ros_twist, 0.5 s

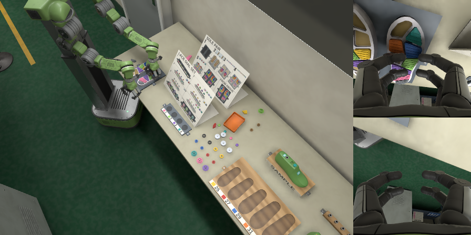R 398 -349 67, -8 -18 -98, 92 -40 0, 36, tips 18 -26 131, 18 26 131, -18 26 130, -18 -26 131. L 500 -149 38, -11 -16 -98, 84 -55 0, 23, tips 18 19 131, 18 -20 131, -18 -16 131, -18 16 131. Base. Camera 996 -1274 1593, -15 46 -88, 98 17 -8

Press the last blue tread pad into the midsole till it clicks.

right_twist: {linear: {x: 0.000, y: 0.000, z: 0.000}, angular: {x: 0.00, y: 0.00, z: 0.00}}
right_gripper: {position: 0.036}
right_thumb: {thumb_x: 0.000, thumb_y: 0.000, thumb_z: 0.000}
right_index: {index_x: 0.000, index_y: 0.000, index_z: 0.000}
right_middle: {middle_x: 0.000, middle_y: 0.000, middle_z: 0.000}
right_ring: {ring_x: 0.000, ring_y: 0.000, ring_z: 0.000}
left_twist: {linear: {x: -0.001, y: 0.001, z: -0.021}, angular: {x: 0.00, y: 0.00, z: 0.00}}
left_gripper: {position: 0.007}
left_thumb: {thumb_x: 0.000, thumb_y: -0.013, thumb_z: 0.000}
left_index: {index_x: 0.000, index_y: 0.015, index_z: 0.000}
left_middle: {middle_x: 0.000, middle_y: 0.008, middle_z: 0.000}
left_ring: {ring_x: 0.000, ring_y: -0.008, ring_z: 0.000}
cmd_vel: {linear: {x: 0.000, y: 0.000}, angular: {z: 0.000}}
